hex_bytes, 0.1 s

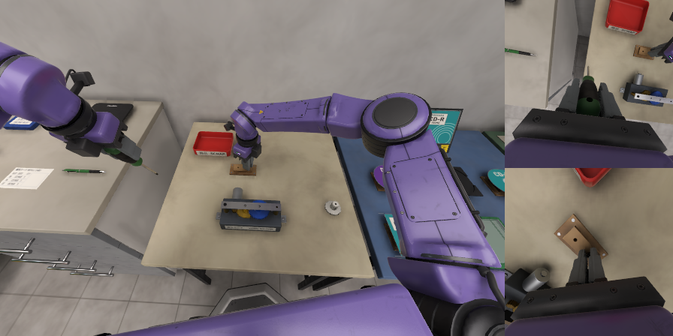R -17 542 437, 0 100 0, 54 0 84, 8. L -292 321 296, 2 95 31, 100 0 -5, 35. Base. Head -8 52. Camera 575, 0 79 62, 100 0 0

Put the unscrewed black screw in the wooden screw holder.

800800800800800800ECB800800800800800800BA9800800800800800
